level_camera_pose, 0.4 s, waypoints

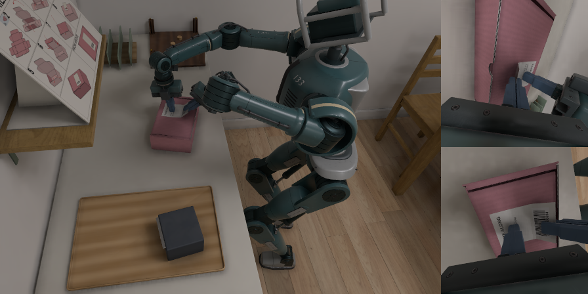R -140 866 974, 15 99 -2, 99 -15 -8, 0. L -79 855 966, -70 71 8, -70 -71 7, 0. Base. Camera 953, 4 74 67, 100 -6 0
R465716493515599498599485492000 L480714491430571508430429507000 B500500500

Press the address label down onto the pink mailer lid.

R465718493515599498598485492000 L480714492430571508430429508015
